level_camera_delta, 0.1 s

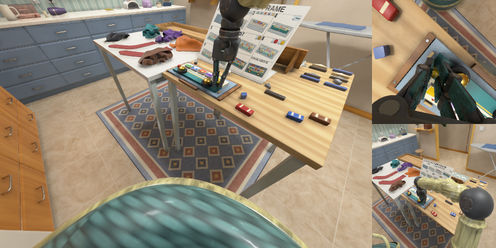R 138 260 479, 0 100 0, -92 0 40, 13. Base. Camera 1134, 0 74 67, 100 0 0

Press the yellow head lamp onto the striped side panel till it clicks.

R499500501500500500487
